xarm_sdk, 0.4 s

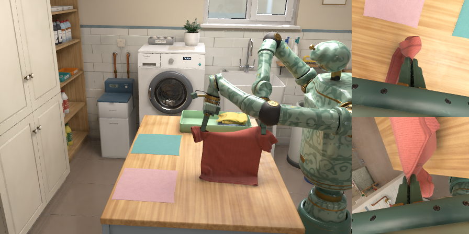R 360 58 205, 0 64 -77, -1 -77 -64, 2. L 624 55 213, 25 15 -96, 1 -99 -16, 3. Base. Camera 664 1394 778, 6 -93 -36, -100 -7 1
right.set_servo_cartesian([360.3, 58.3, 205.2, -140.1, 0.2, -0.5])
right.set_gripper_position(19)
left.set_servo_cartesian([623.8, 55.1, 213.0, -170.7, -14.2, -1.5])
left.set_gripper_position(21)
base.move(0.0, 0.0, 0.0)

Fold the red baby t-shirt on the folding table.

right.set_servo_cartesian([361.6, 58.2, 161.9, -140.1, 0.7, -0.5])
right.set_gripper_position(0)
left.set_servo_cartesian([625.6, 55.6, 167.7, -170.7, -13.6, -1.5])
left.set_gripper_position(14)
base.move(0.0, -0.1, 0.0)
